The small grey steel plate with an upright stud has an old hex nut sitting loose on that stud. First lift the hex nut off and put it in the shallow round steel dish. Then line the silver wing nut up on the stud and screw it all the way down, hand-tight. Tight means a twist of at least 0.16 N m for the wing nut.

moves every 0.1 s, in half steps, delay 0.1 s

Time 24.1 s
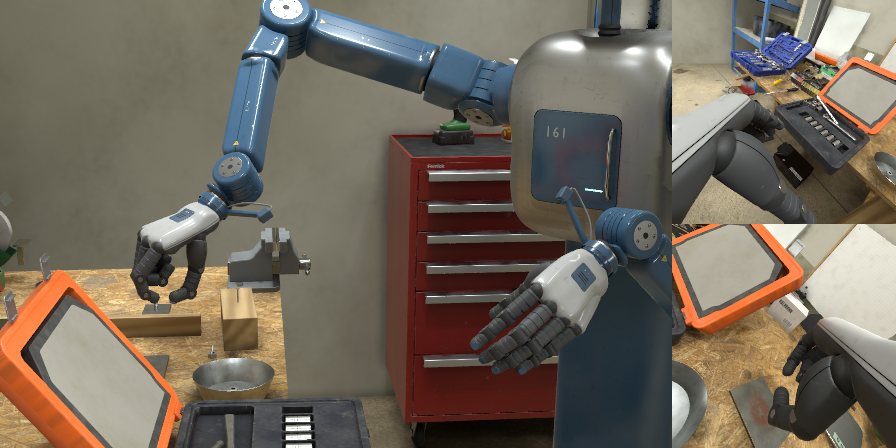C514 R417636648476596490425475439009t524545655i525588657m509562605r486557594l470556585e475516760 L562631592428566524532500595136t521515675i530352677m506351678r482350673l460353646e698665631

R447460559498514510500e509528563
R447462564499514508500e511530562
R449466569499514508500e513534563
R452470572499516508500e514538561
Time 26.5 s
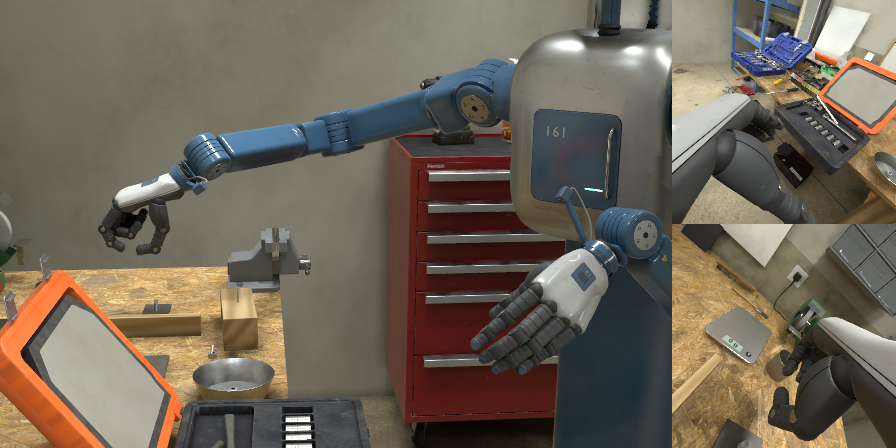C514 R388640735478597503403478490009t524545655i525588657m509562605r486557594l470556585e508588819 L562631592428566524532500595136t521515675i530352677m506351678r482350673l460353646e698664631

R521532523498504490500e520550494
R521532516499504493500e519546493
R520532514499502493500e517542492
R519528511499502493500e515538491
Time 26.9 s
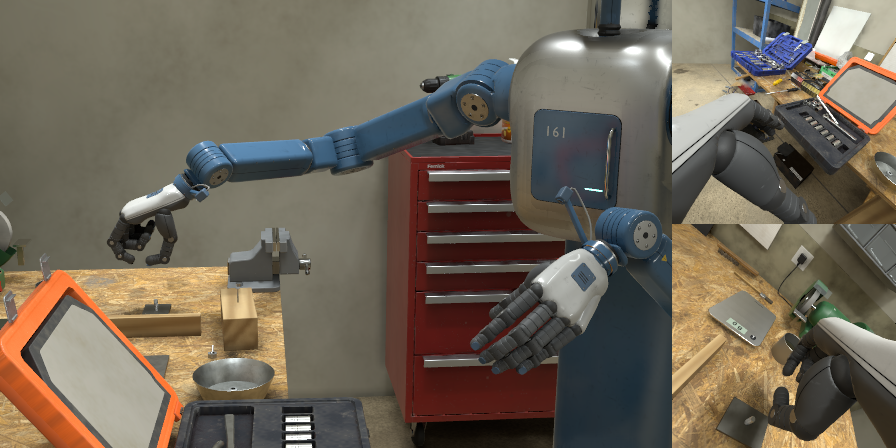C514 R391647739484599502402484493009t524545655i525588657m509562605r486557594l470556585e512596818 L562631592428566524532500595136t521515675i530352677m506351678r482350673l460353646e698665631

R517524510499502493500e514534489
R516522507499502493500e511530490
R515520505498500495500e510528492
R514518504498500495500e509524491
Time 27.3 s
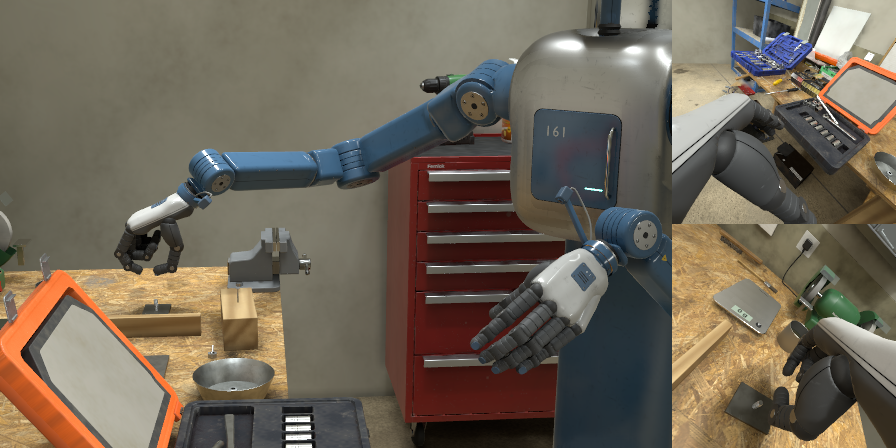C514 R395654741490599501401490495009t524545655i525588657m509562605r486557594l470556585e517606817 L562631592428566524532500595136t521515675i530352677m506351678r482350673l460353646e698665631

R512512503e506518492
R510510502499500497500e505514494
R510508502499500497500e502512495
R506502501e501508494
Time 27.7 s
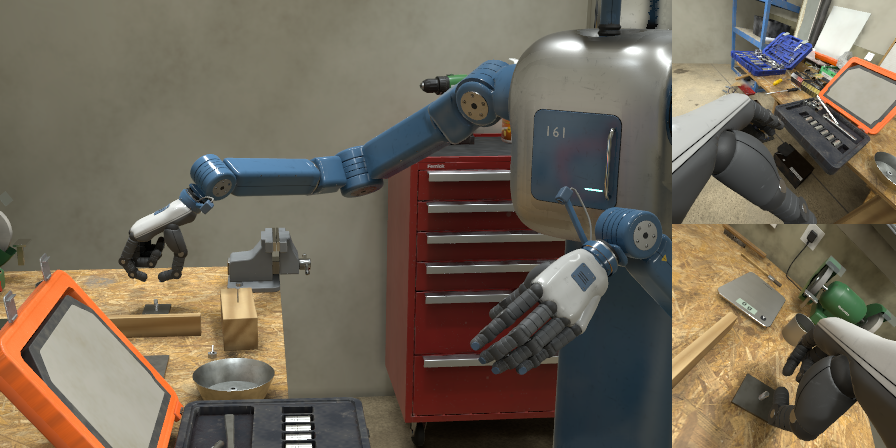C514 R397657742492600500400492495009t524545655i525588657m509562605r486557594l470556585e518609816 L562631592428566524532500595136t521515675i530352677m506351678r482350673l460353646e698665631

R504500500
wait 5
R503496499
hold
hold
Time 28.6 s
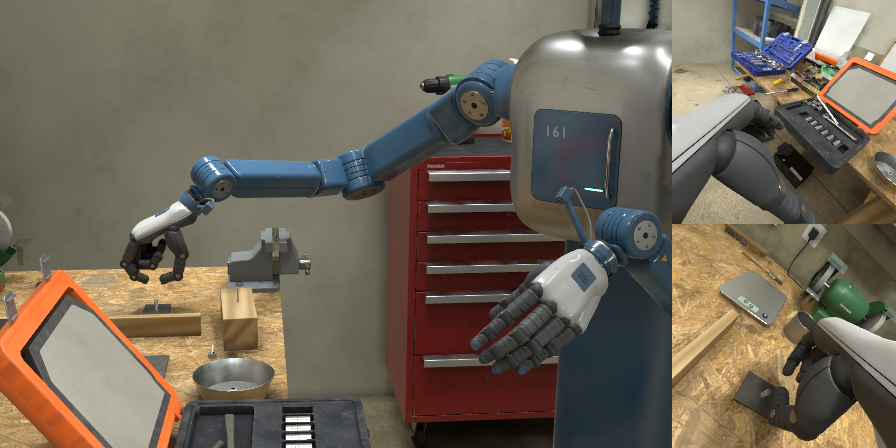C514 R398658741493600500400493495009t524545655i525588657m509562605r486557594l470556585e519610815 L562631592428566524532500595136t521515675i530352677m506351678r482350673l460353646e698664631

hold
R502516501
R502536501
R504552502
R503554499500500500500
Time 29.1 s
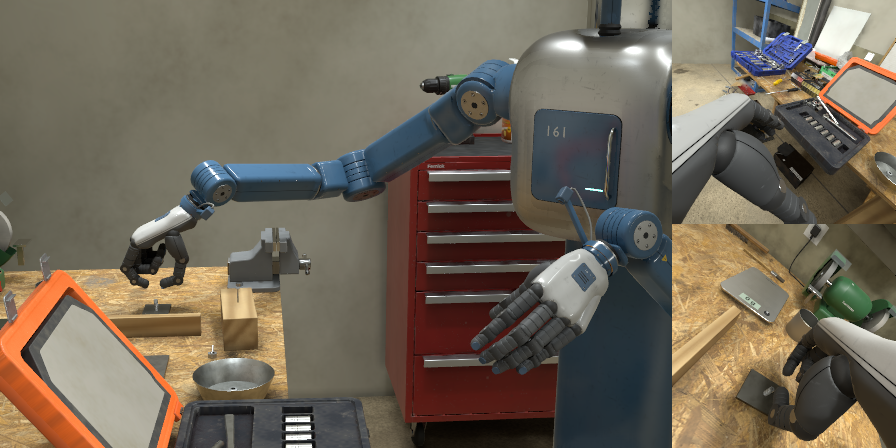C514 R398662742493600500400493495009t524545655i525588657m509562605r486557594l470556585e519611815 L562631592428566524532500595136t521515675i530352677m506351678r482350673l460353646e698664631

R504548500
R504534500
R504514502
hold
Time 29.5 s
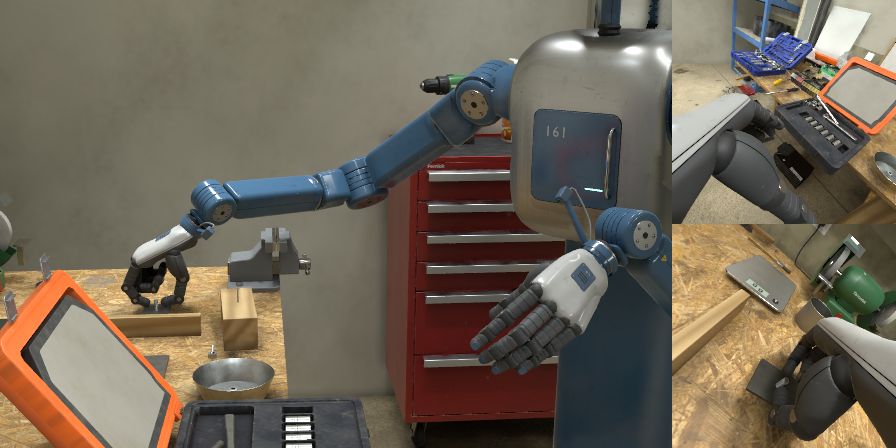C514 R398673741494600500400494495009t524545655i525588657m509562605r486557594l470556585e521616813 L562631592428566524532500595136t521515675i530352677m506351678r482350673l460353646e698664631

hold
Rt500502500i500498500
Rt500506500i500495500
Rt500505500
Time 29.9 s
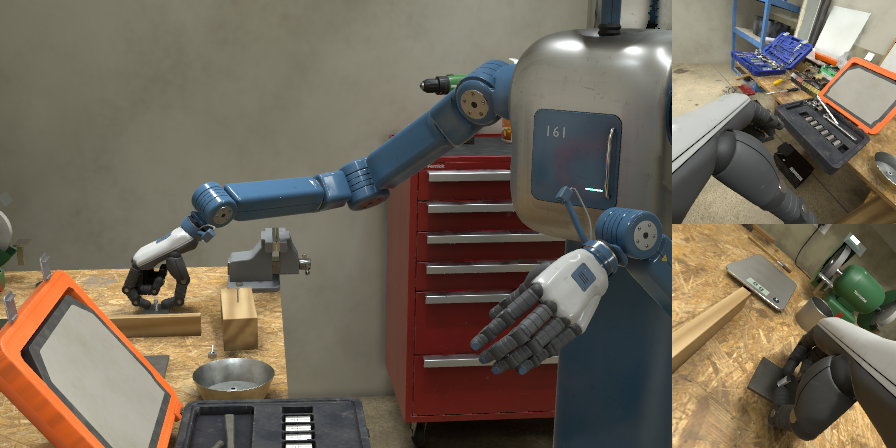C514 R398673741493600500400493495007t524546655i525587657m509562605r486557594l470556585e521616813 L562631592428566524532500595136t521515675i530352677m506351678r482350673l460353646e698664631

Rt500504500i500495500
Rt500502500i501495500
Rt500502500i501495500
Rt500503500i501494500
